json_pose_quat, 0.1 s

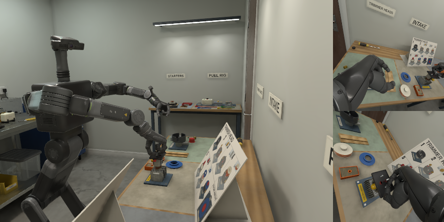R 544 -122 1009, -1 0 -100, 79 62 -1, 2, tips 18 34 106, 19 58 108, 6 44 65, -10 42 57, -22 42 52. L 456 304 1101, 15 -80 -58, -98 -18 0, 19, tips 15 -23 125, 15 -70 125, 7 -43 74, -9 -40 66, -21 -39 59. Base. Camera 846 -1059 1420, -25 95 -20, 97 25 -3
{"right": {"position": [0.544, -0.122, 1.009], "rotation": [0.003, -0.437, -0.900, 0.002], "gripper": 0.002, "thumb": [0.018, 0.034, 0.106], "index": [0.019, 0.058, 0.108], "middle": [0.006, 0.044, 0.065], "ring": [-0.010, 0.042, 0.057], "little": [-0.022, 0.042, 0.052]}, "left": {"position": [0.456, 0.304, 1.101], "rotation": [0.295, 0.681, -0.569, 0.354], "gripper": 0.019, "thumb": [0.015, -0.023, 0.125], "index": [0.015, -0.070, 0.125], "middle": [0.007, -0.043, 0.074], "ring": [-0.009, -0.040, 0.066], "little": [-0.021, -0.039, 0.059]}, "base": [0.000, 0.000, 0.000]}

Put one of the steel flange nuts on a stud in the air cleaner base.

{"right": {"position": [0.543, -0.123, 1.005], "gripper": 0.000, "thumb": [0.018, 0.038, 0.105], "index": [0.019, 0.054, 0.106], "ring": [-0.011, 0.042, 0.057]}, "left": {"thumb": [0.014, -0.023, 0.124]}}
